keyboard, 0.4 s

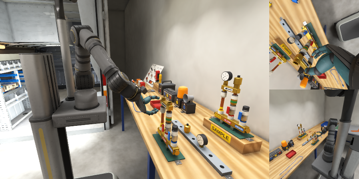R 96 229 576, 87 8 49, -11 99 4, 45, tips 13 11 104, 20 68 105, 5 68 105. Base. Camera 447, 0 27 96, 100 1 0

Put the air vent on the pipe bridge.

> d5 r35 w12 i9 e17 j16 x1
